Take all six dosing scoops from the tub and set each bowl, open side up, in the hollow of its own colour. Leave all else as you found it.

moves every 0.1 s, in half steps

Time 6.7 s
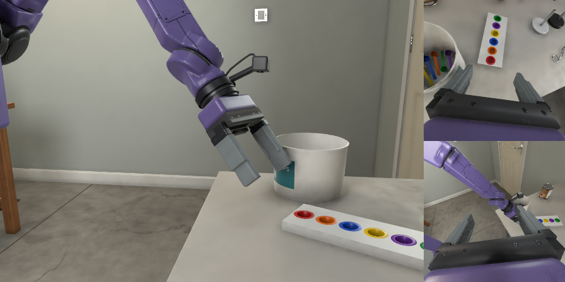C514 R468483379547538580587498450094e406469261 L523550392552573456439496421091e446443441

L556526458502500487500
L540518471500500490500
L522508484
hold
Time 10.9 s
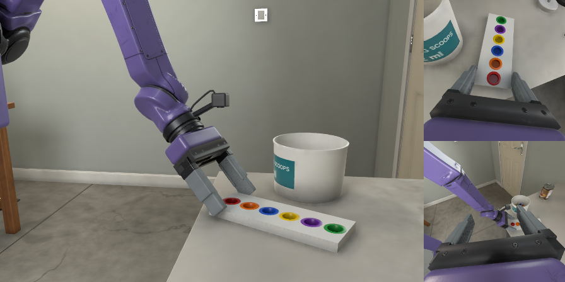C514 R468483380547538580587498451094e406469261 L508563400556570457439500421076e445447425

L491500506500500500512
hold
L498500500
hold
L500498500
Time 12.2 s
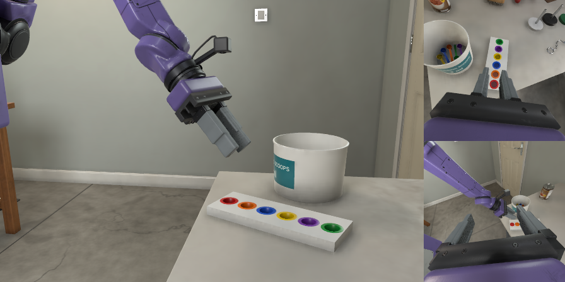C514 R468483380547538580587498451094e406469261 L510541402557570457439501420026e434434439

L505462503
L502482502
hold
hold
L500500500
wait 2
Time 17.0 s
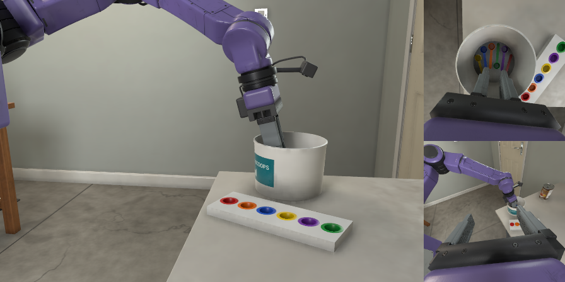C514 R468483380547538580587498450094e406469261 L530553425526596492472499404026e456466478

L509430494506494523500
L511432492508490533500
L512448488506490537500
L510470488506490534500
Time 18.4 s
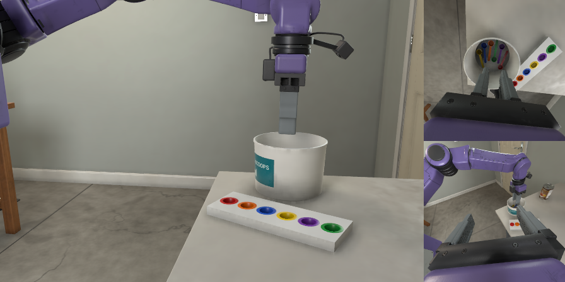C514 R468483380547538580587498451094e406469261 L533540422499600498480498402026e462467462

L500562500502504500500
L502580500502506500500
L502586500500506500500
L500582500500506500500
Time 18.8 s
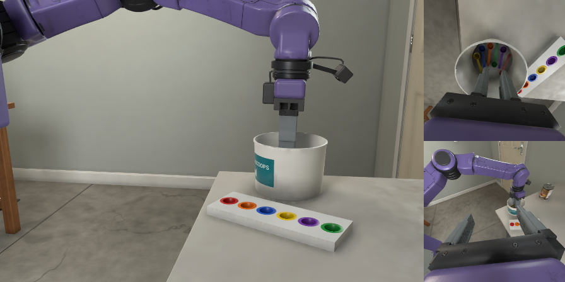C514 R468483380547538580587498450094e406469261 L533551422499600499477499403026e464472462

L500568500
L498554500
L500538500
L498526500
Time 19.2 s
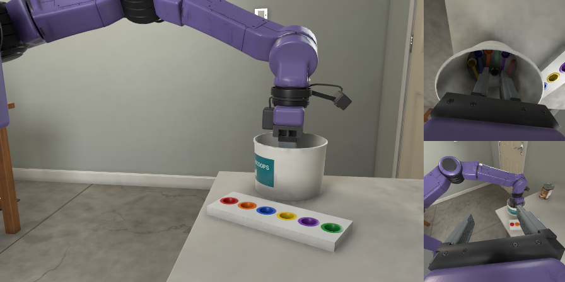C514 R468483380547538580587498450094e406469261 L533562422498600499476499403026e465478461

L500516500
L500510500
hold
hold
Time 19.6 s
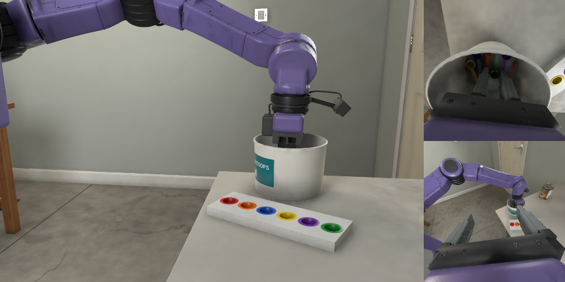C514 R468483380547538580587498451094e406469261 L533564422499600499475499403026e466479461

hold
L500500500500500500497
L500500500500500500496
L500500500500500500497
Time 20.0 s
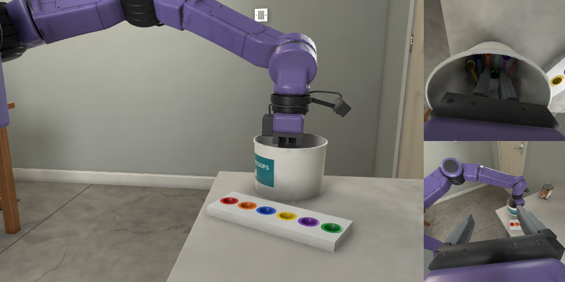C514 R468483380547538580587498451094e406469261 L533564422499600499475499403020e466479461

hold
L500500500500500500497
hold
L500500500500500500497
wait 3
L498486500
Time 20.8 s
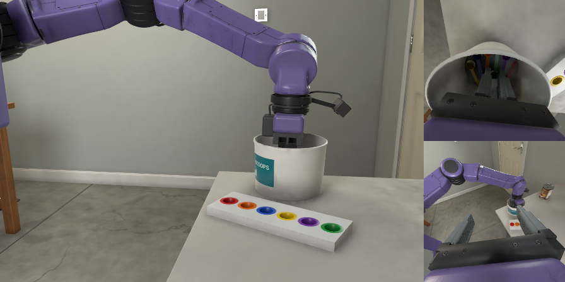C514 R468483380547538580587498451094e406469261 L533564422499600499475499403017e466479461

L500468500
L500438500e490462500
L500414500
L500392500
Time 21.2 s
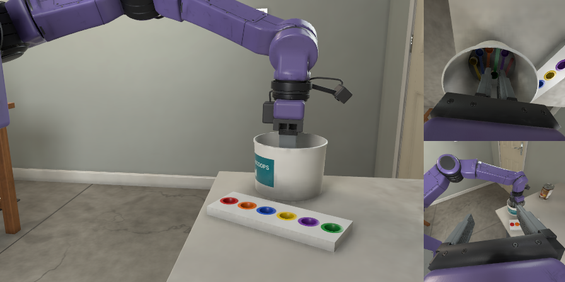C514 R468483380547538580587498451094e406469261 L533556422499600499475499403017e464474461

L499380496500498500500
L503382479502492498500
L506396454501482494500
L514430414502470489500
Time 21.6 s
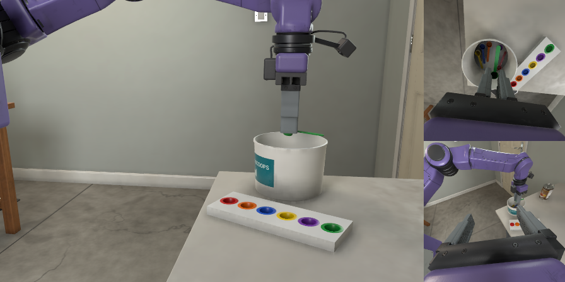C514 R468483380547538580587498451094e406469261 L533537420500600500479500402017e461466460

L518466381504458487500
L523514352503448483500
L525552339501442482500
L524578344499444480500
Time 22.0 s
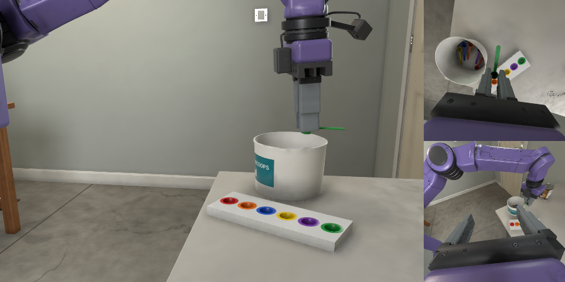C514 R468483380547538580587498450094e406469261 L537535398508600502506502400017e463468443

L521588360497450480500
L517578396497462484500
L511560431496474489500
L506536466
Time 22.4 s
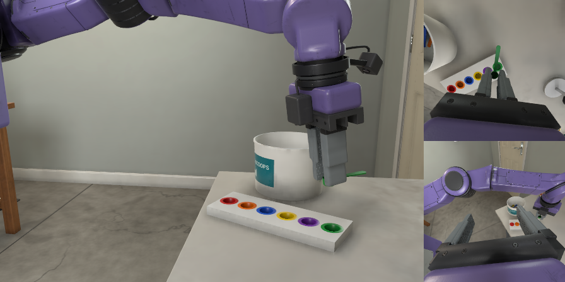C514 R468483380547538580587498450094e406469261 L540548379516599504530499405017e464482425

L504516487
hold
hold
hold
hold
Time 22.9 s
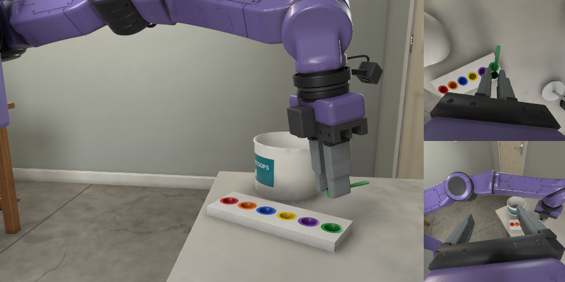C514 R468483380547538580587498451094e406469261 L540550377517598503532497405017e463484424

hold
L502524500500500498500
L504546499502500498500
L502560500502500498500
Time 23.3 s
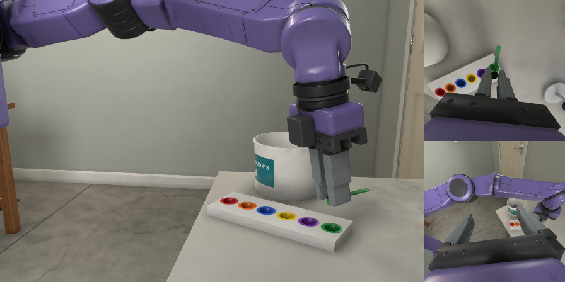C514 R468483380547538580587498450094e406469261 L540554377518598504532498405017e464485424

L504554499
L502540500
L500528500
L500518500
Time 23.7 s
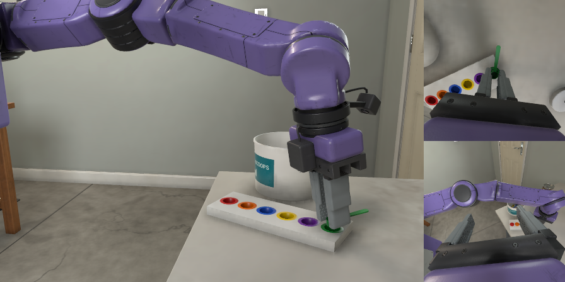C514 R468483380547538580587498450094e406469261 L541561377519598504532498405017e464490423

L500512500
hold
L500504500500500500506
hold
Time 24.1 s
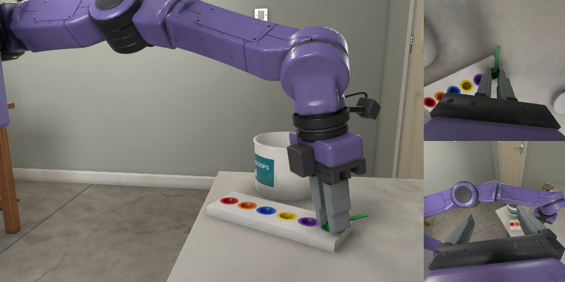C514 R468483380547538580587498451094e406469261 L541562377519598504532498405023e464491422

hold
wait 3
L500486500
L500468502500502500497
L500440512500506502500
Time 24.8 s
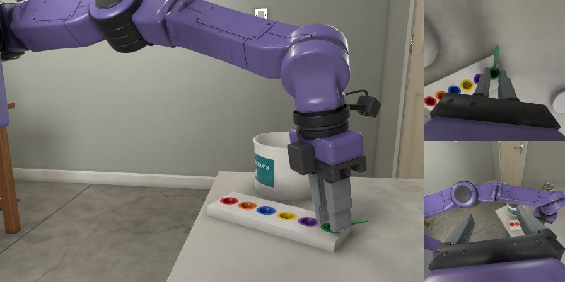C514 R468483380547538580587498451094e406469261 L541561377519598504532498405020e464490423

L499420529503514504497
L500406561503532508500e505422552
L501406591504550513497e504422572
L503422623505566517500
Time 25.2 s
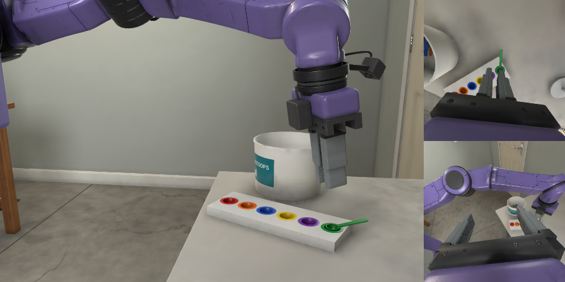C514 R468483380547538580587498451094e406470261 L541547384516599503518500402014e464479430

L502444642504578522497
L503470646504580522500
L501486638501576520497
L500496609501560516500
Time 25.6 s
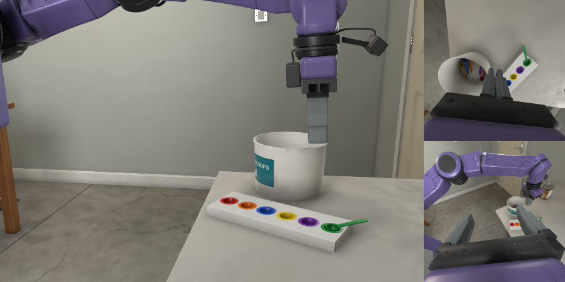C514 R468483380547538580587498451094e406469261 L542539407506600501474502403006e465473446

L499500579500544512497
L500502545499524508500
hold
L501500506500504502500
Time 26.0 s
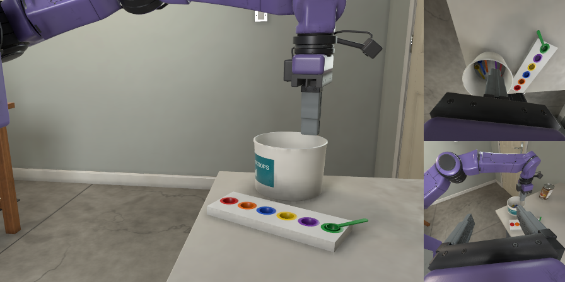C514 R468483380547538580587498451094e406469261 L542540418500600500456500410000e465473451

L500500500
hold
hold
hold
L500514500
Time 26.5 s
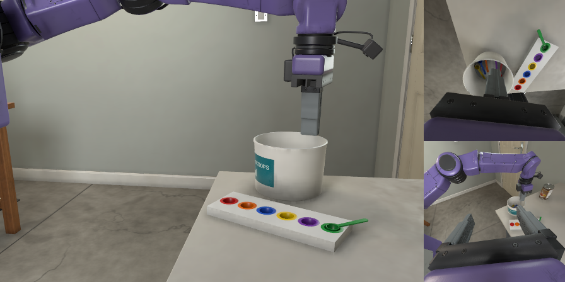C514 R468483380547538580587498451094e406469261 L542540418500600500455500411000e465474451

L500530500
L500558500500498500500
L500576500500496500500
L500586500
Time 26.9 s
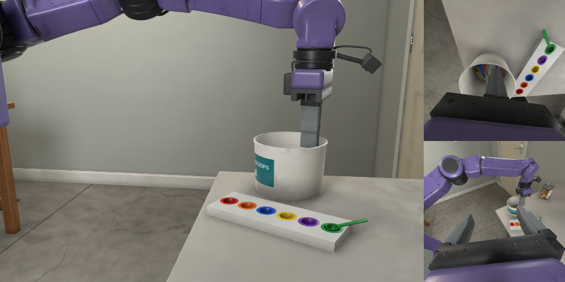C514 R468483380547538580587498451094e406469261 L542547418500600500456500410000e466477451

L500582500500496500500
L500568500
L498554500
L500538500
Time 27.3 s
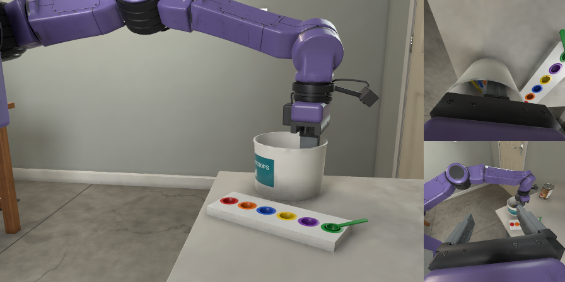C514 R468483380547538580587498450094e406469261 L542560418500600500458500409000e468483451

L500526500
L500518500
L500510500
L496506503
